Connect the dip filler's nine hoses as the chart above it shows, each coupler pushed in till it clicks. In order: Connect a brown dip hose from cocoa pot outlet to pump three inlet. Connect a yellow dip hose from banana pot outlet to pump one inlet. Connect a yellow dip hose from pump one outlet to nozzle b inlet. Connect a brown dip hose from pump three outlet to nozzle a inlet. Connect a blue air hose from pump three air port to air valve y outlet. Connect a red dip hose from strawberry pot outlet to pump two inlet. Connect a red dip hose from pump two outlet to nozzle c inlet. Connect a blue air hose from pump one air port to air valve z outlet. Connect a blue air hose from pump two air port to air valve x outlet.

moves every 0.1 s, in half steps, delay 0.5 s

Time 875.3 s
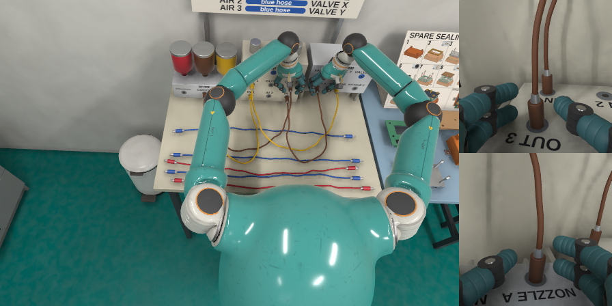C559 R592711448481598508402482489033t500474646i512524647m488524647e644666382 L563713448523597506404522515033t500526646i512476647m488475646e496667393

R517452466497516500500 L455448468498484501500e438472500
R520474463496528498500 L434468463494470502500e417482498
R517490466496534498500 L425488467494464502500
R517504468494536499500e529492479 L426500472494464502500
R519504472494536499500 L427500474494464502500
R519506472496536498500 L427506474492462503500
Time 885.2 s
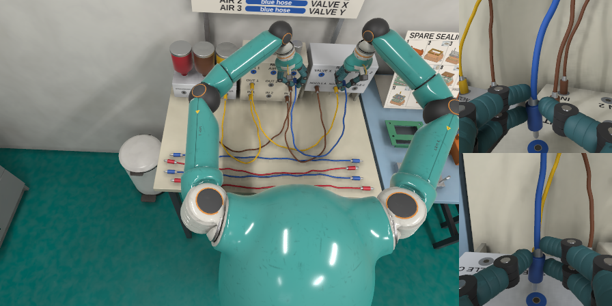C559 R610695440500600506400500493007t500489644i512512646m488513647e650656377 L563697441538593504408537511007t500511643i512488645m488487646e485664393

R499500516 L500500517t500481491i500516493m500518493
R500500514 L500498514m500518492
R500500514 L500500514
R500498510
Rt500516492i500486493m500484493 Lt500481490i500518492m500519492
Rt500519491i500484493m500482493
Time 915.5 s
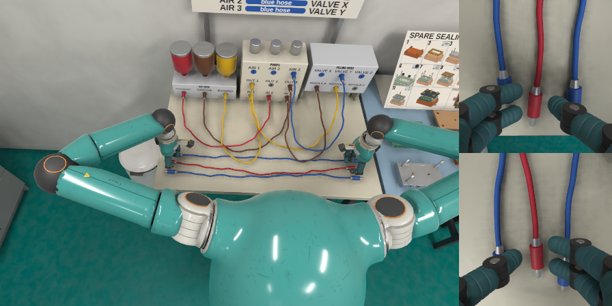C559 R614730376503600501496499600022t500479645i512519646m488519647e674656335 L454731379497600501485501401022t500520646i512481647m488481647e405652326

Lm500507498
Rt500514494i500489496m500487496 Lt500488495i500510497m500511496
R500504497 Lt500486494i500511496m500513496
R499486498497500500500 L502488499i500511496
R496460498t500514494i500489496 L503464498t500486494i500511496
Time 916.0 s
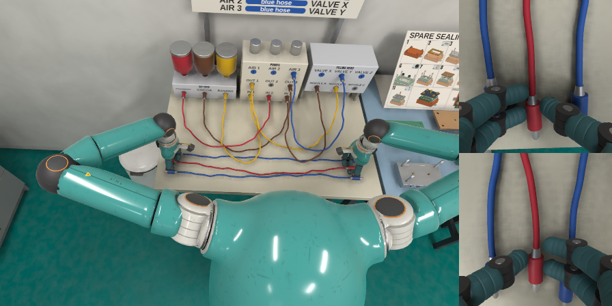C559 R614734377502600502495498600009t500487643i512513644m488513645e674658337 L454735379498600502483501401008t500511642i512487644m488486645e405654327

R493430497 L507430495i500512496m500514495
R493412490i500488495m500486494 L507410490
R495404489500498500500 L509400489500502500500t500485493
R497400492500494500500 L514398492500506500500
R503408510500484500500 L533418508502516499500
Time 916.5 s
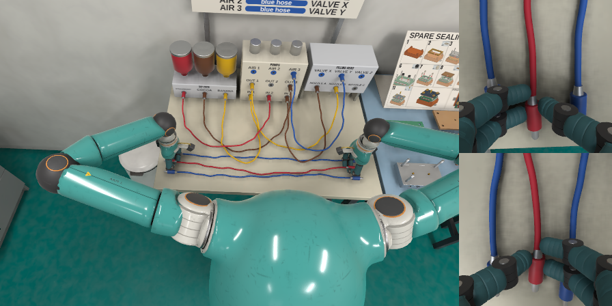C559 R614732376503600501495499600007t500489643i512512644m488513645e674658337 L454733379498600501483501401007t500511643i512488645m488486646e405654327

R509426530499472498500 L553446529500526497500e507526564
R513444545499464498500e490490520 L565470542502534496500t500484493i500513495m500515494
R512456551500462500500 L569484549503536498500t500488495i500510496m500512496
R512462551500462500500 L568492547503534498500t500490496i500509497m500510496
R513464550500462500500 L568492547504536495500m500511496
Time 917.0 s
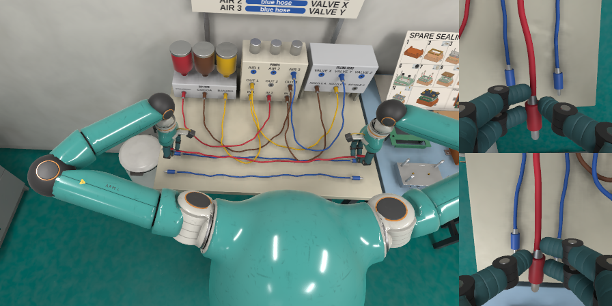C559 R613707375502600502492498600007t500489643i512512645m488513646e674650333 L457708377498600503480502402007t500510643i512488645m488486646e406647322

R513464550500462500500 L566492548504536495500
R512464551502462499500 L568492550505534497500
R513468552502462499500 L570494550505534497500
R514472554502464499500 L570496550505536497500
R514482554502464499500 L574500553505536497500
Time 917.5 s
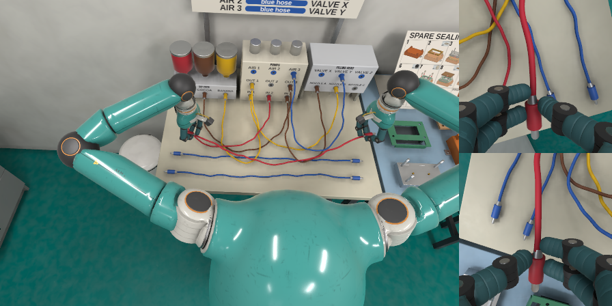C559 R616692388502600502457499590007t500489643i512512645m488513646e671648339 L476702390503600505448506415007t500511644i512488646m488486646e413657348

R515492556502462499500 L580502553505536497500
R516500557499462498500 L584504556505536497500t500488495i500510496m500512496e570508556
R517504559500462500500 L585506557505534497500t500486494i500512495m500514495
R516508560502462499500 L586506559505534497500t500488495i500510496m500512496
R516508560502462499500 L587506556504534495500t500486493i500512495m500514494
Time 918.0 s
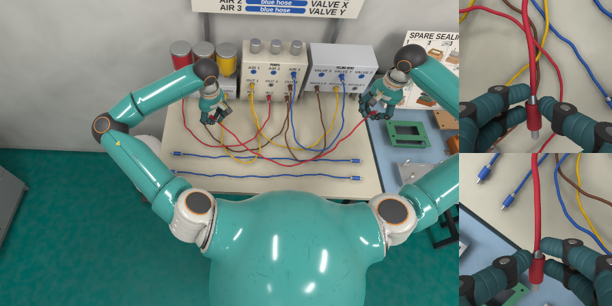C559 R619684402502600503429499570007t500489643i512512645m488513646e666649348 L495700404508599507423510437007t500511644i512488646m488486646e427663368

R516506560502462499500e478502528 L587506556505536494500t500484492i500514494m500516494
R517506559502462499500 L586506559507536495500t500483491i500515494m500517493
R517512559502462499500 L583508558507534495500
R515526558502462499500 L581514558505534497500
R511552553502468499500 L564522552505532497500
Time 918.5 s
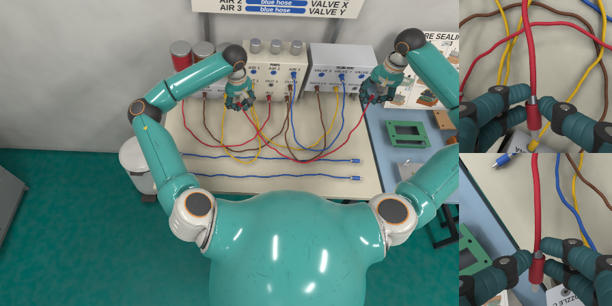C559 R623685416501600503410500544007t500489643i512512645m488513646e662651355 L516702418513599506409514462007t500511644i512488646m488486646e444665380

R508576546502472499500 L543530546505526497500
R506582535502478499500 L523532535505520497500
R503572525500484500500 L513528525503514498500
R501556519501488502500 L508522519503510498500t500484492i500513494m500516494
R500544514503492500500 L506518515502508499500t500488495i500510496m500512496
